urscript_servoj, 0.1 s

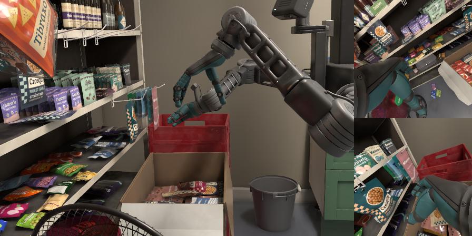R joints 104 41 -109 110 -143 95 2, 641 -213 810, 85 11 -52, 7 -99 -11, 62, tips 15 9 124, 21 85 126, 4 86 125, -13 85 122. L joints 90 64 -48 109 78 -102 37, 500 332 981, 0 0 -100, -100 0 0, 96, tips 15 12 123, 21 -106 124, 4 -106 125, -13 -107 122. Torso joints 133. Base. Camera 475 1376 1159, 8 -97 -21, -100 -8 -5
servoj([1.8156, 0.7071, -1.8944, 1.9264, -2.4887, 1.6571, 0.0345]) # right
rq_move(90) # right
set_thumb([0.015, 0.009, 0.124]) # right
set_index([0.021, 0.085, 0.126]) # right
set_middle([0.004, 0.086, 0.125]) # right
set_ring([-0.013, 0.085, 0.122]) # right
servoj([1.5684, 1.1245, -0.8365, 1.8938, 1.3590, -1.7787, 0.6488]) # left
rq_move(0) # left
set_thumb([0.015, 0.012, 0.123]) # left
set_index([0.021, -0.106, 0.124]) # left
set_middle([0.004, -0.106, 0.125]) # left
set_ring([-0.013, -0.107, 0.122]) # left
set_torso([0.133])
set_base([0.000, 0.000, 0.0000])

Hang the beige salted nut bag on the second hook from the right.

set_index([0.021, 0.085, 0.125]) # right
set_middle([0.004, 0.085, 0.125]) # right
set_ring([-0.013, 0.086, 0.122]) # right
